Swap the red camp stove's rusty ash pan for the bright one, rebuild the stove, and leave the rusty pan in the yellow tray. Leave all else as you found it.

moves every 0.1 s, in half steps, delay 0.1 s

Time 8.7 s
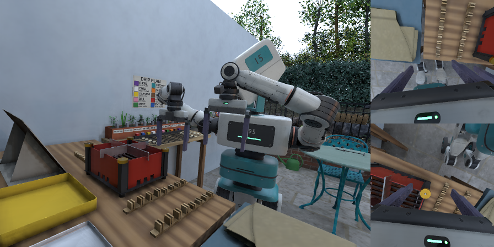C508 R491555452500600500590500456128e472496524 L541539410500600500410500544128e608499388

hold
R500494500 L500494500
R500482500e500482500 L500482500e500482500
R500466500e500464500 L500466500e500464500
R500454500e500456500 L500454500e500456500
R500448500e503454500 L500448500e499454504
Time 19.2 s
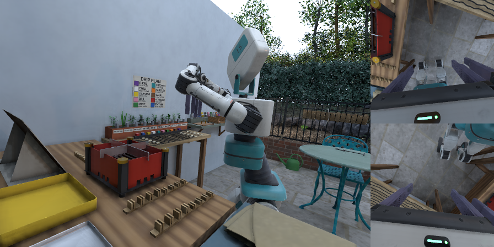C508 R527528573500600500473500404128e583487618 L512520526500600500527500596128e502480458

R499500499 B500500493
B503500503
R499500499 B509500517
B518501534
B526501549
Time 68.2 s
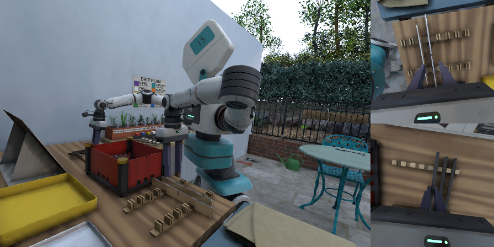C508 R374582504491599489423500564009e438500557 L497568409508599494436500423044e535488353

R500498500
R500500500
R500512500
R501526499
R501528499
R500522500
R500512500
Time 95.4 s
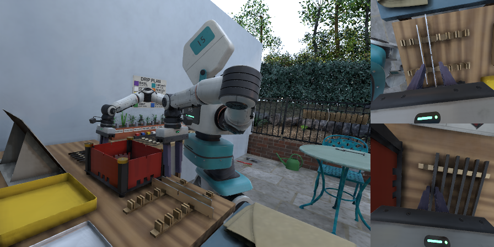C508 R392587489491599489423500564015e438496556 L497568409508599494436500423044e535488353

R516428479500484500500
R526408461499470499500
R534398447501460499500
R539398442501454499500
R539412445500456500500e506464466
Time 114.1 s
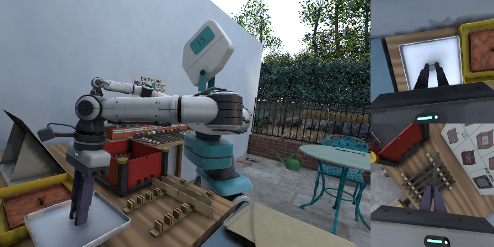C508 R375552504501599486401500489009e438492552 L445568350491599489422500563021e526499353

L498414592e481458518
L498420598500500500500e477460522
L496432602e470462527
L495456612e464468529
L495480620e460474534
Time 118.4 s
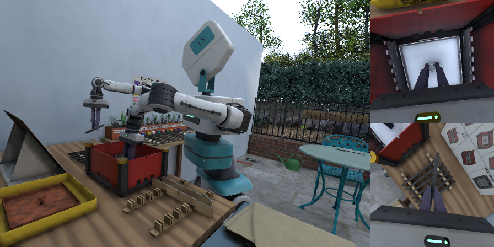C508 R375552504501599486401500489009e438492552 L440584448491599489421500561021e485498394

hold
hold
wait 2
L500498500
L500480500
L501454501
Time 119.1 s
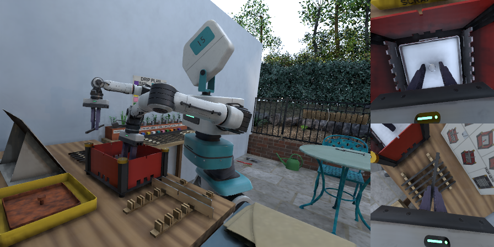C508 R375552504501599486401500489009e438492552 L440584448491599489421500561045e485497394

L503422500
L504398496500498500483
L517390486500486500500
R501498499 L536396476500472497500
R514498483500496500500 L546410469500466497500
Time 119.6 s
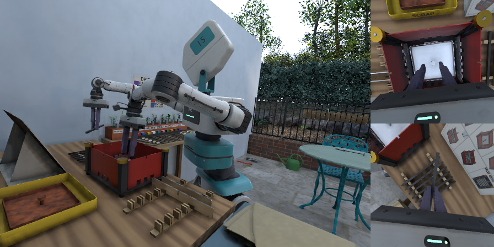C508 R375552504501599486401500489009e438492552 L443560446492599489417499555037e491484391

R529498464500490500500 L544428468500466500500e538454476
R547498437500480500500 L538454474500470500500
R565498414500472500500 L536478476500474497500
R572498405500470500500 L543492469500468497500
R576498403500470500500 L557498458501456499500
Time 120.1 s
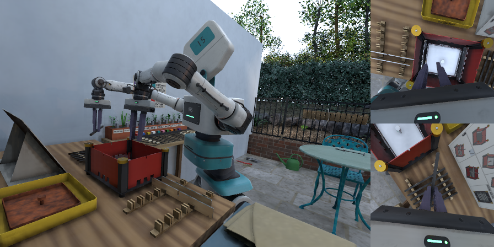C508 R387552488503599487404500472009e438491549 L454546439496599488404500529028e500476384

R576498403499470499500e496488456 L568500453501448499500
R576500403499470499500e496486445 L573500451501444499500
R576500403499468499500 L574500450501442499500
R576498403500468500500 L574502450501442499500
R575498402500470500500 L571510453500444500500e566496455
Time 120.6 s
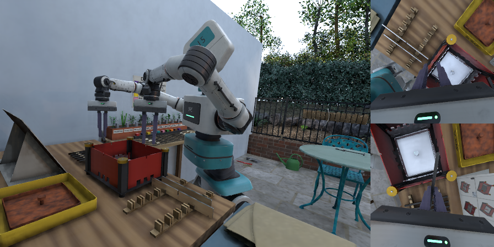C508 R408552461507599488416500445009e437488534 L473546425502599489402500478028e516474369

R575500402500470500500 L568524453500448500500e563504458
R573500406499470499500 L564550457501450499500e556520457
R569500410499472499500 L560578458501452499500
R553504428500478500500 L556592462500456500500
R536510454499484501500 L551596467500462500500
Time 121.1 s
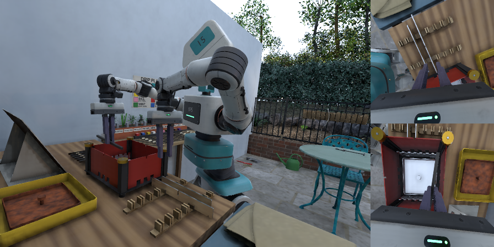C508 R427552435511599491434501424009e441489512 L491559413507599492424500435028e531481357

R517508478 L534580478500474500500
L517558489500488500500e504522490
L506532497500496500500
L503512500
hold
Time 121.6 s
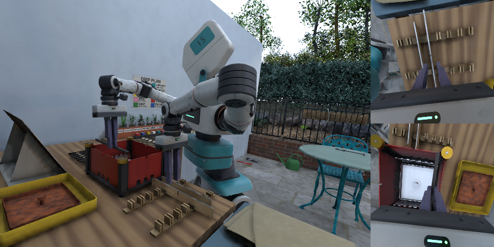C508 R431553431511599491438500421009e441490510 L497575409508599494436500423028e533487354

hold
hold
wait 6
R504516499
R507536499
R506564500
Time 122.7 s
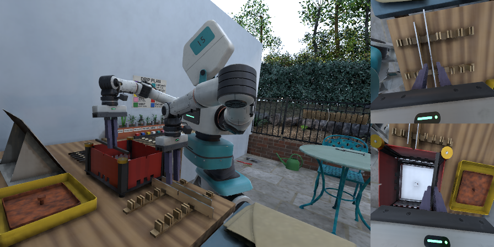C508 R431556431511599491438500421009e441491510 L497576409508599493436500423028e533487353

R501584501
R499580501e492532497
R500560500e496520496
R501542499
R500530500
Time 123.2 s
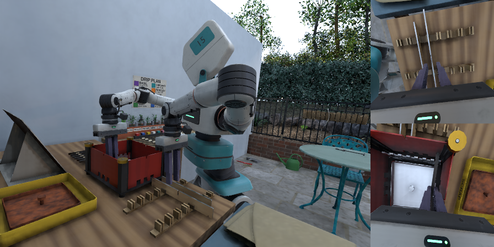C508 R432575431511599491438500421009e439499510 L497576409508599493436500423028e533487353

R501516501
hold
hold
hold
R500502500503500500514
R500502500503500500506
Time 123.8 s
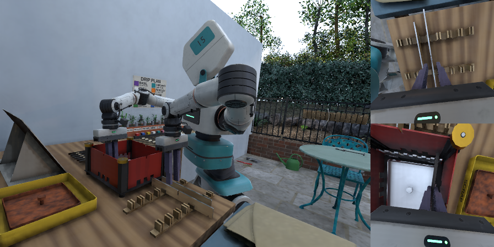C508 R432578431511599491438500421009e439500509 L497576409508599493436500423028e533487353

hold
hold
hold
hold
R500496500
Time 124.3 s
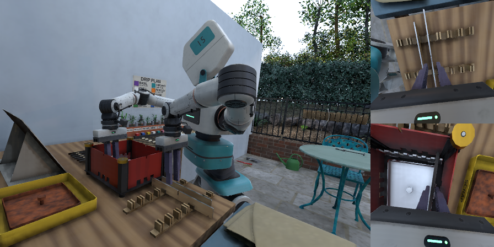C508 R432578431511599492438500421015e439500509 L497576409508599493436500423028e533487353

R500476500
R500450500
R500420500
R499406501500502500503
R494418508500508500500
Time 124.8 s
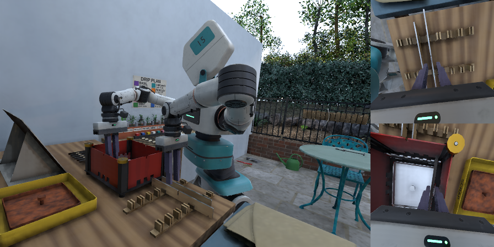C508 R432565431511599492438500421015e440493510 L497576409508599493436500423028e533487353

R488444520500514500500
R476470535499528499500
R464490549500540500500
R458500560500548500500
R455500566500552500500e494484568
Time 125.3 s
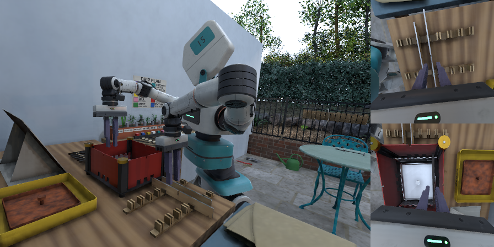C508 R426554438508599489423500436018e439488518 L497576409508599494436500423028e533487353

R453500569500556500500
R453500569501556499500
R453500569501554499500
R453500569500554500500
R454500565500550500500
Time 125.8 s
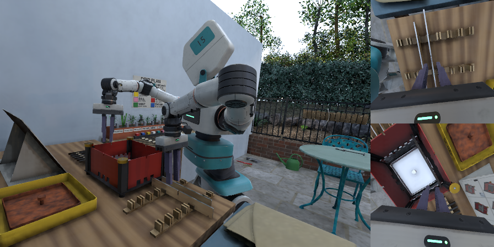C508 R413554459502599486401500488018e439485540 L497576409508599494436500423028e533487353

R460502559500546500500
R467512549500538500500
R471526542503532500500
R467550546503538500500e501510524
R461574555500544500500e500518531
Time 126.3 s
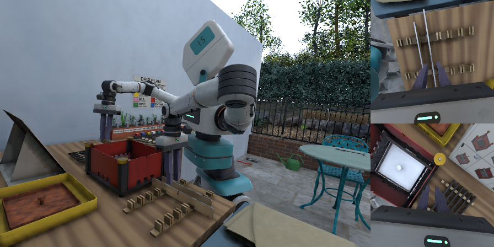C508 R403558473496599487404500527018e439487550 L497576409508599494436500423028e533487353

R458582560500546500500
R461580560500544500500
R470564546499536501500
R480544531501524501500
R490520515501512501500
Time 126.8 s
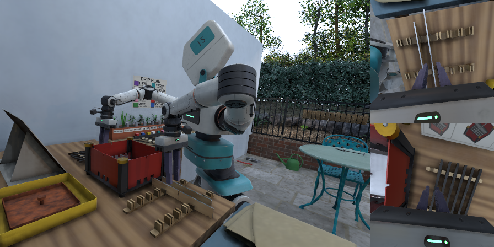C508 R393578488492599489421501562018e439494556 L497576409508599493436500423028e533487353

R497506503
R500500500
hold
R500502500
R500518500
R500536500
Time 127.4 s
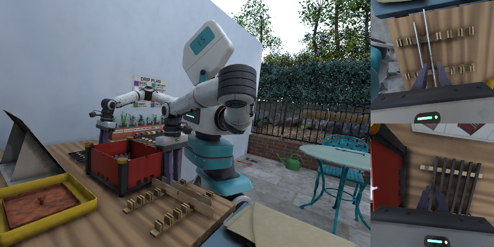C508 R392580489491599489423500564018e439495556 L497576409508599493436500423028e533487353

R500540500
R500532500500500500481
R500518500
hold
hold
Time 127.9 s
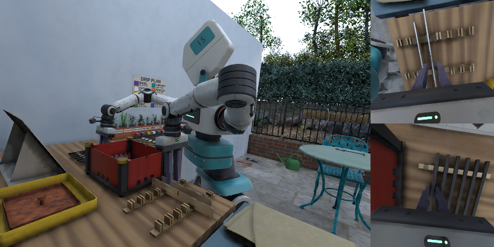C508 R392588489491599490423500564010e438498556 L497576409508599493436500423028e533487353

R501498499
R501482499
R503460497
R507432490500494500500
R513412485500486500500e511460500
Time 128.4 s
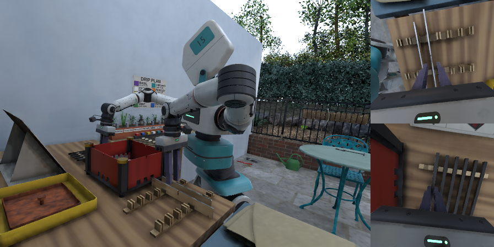C508 R393583489491599489423500564009e439495556 L497576409508599493436500423028e533487353

R520396475500480500500e513454493
R526392469500474500500e511458489
R527398465501470499500e509464483
R530412462501468499500e506470477
R536442457500462500500e503478475
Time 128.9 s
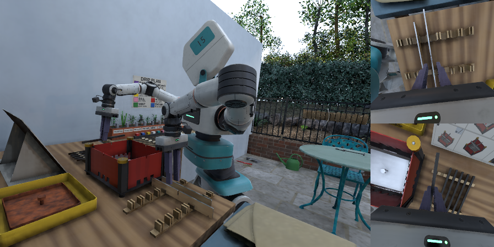C508 R399555481494599488410500544009e441484553 L497576409508599493436500423028e533487353

R540470449500456500500e499488470 L500500500
R546488441500452500500e495496466
R552498438499448499500e492502460
R553504437499446499500e492504457
R553506437500446500500
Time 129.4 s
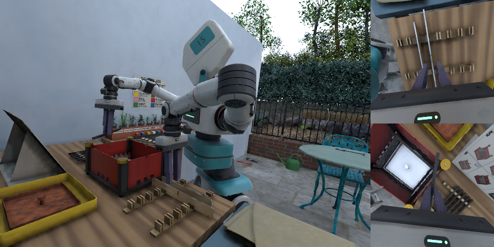C508 R411549465500599486400500500009e440483543 L497576409508599493436500423028e533487353

R553508437500444500500
R552510438500444500500
R552508438499446499500
R552506438499446499500
R550506440500448500500
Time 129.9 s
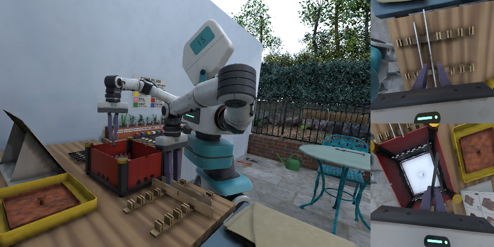C508 R426552448508599488414501449009e439486527 L497576409508599493436500423028e533487354

R547508443499450501500
R537506455499462501500
R526504472500474500500
R513500487
hold
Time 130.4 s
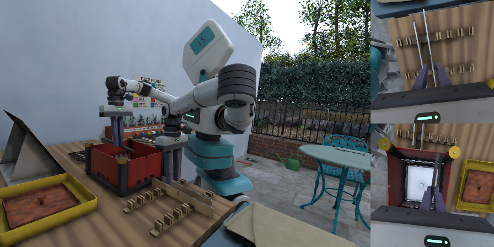C508 R436554436511599492438500422009e440488516 L497576409508599493436500423028e533487354

R500498500500500500500
hold
R500502500
R500522500e499504501
R499546499e496514501
R499570499e492528500
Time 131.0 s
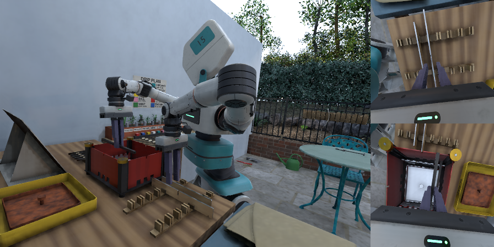C508 R436557436511599492438500422009e439490516 L497576409508599493436500423028e533487353

R500584500e490536501
R500572500
R500552500
R500536500499498501500
R501526501
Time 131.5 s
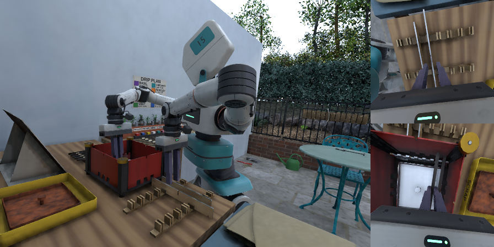C508 R436575436511599492438500421009e437498515 L497576409508599493436500423028e533487353

R499514501
R500504500
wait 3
R500502500500502500515
R500502500500502500506
hold
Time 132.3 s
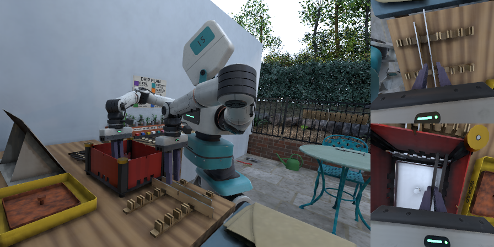C508 R436578436511599491438500421009e437498515 L497576409508599493436500423028e533487353

hold
R499500499500500500500
hold
hold
hold
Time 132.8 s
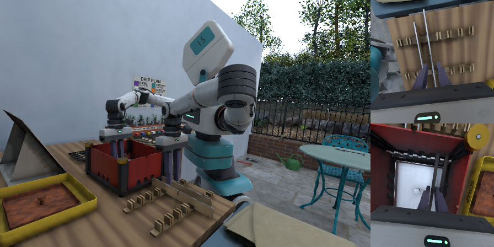C508 R436578436511599491438500421015e437499515 L497576409508599493436500423028e533487353

R500486500
R500462500
R497438503500502500503
R493420507500506500500
R481424521500516500500
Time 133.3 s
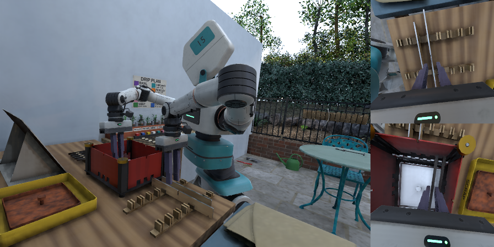C508 R435566437511599491437500423015e438493517 L497576409508599493436500423028e533487353

R467442538500530500500
R456456555501544499500
R443460564500552500500e502470565
R438464571500556500500
R438472571500558500500
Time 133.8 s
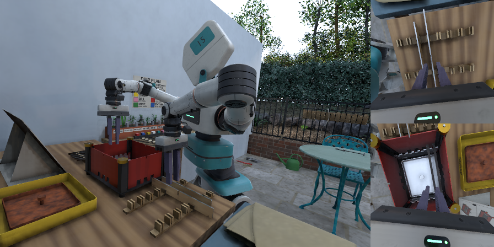C508 R422552452506599487411499455018e439485533 L497576409508599494436500423028e533487353

R438484571501558499500
R436492571501558499500
R440500567500554500500
R447502560501548501500
R456512552501540501500e507498533
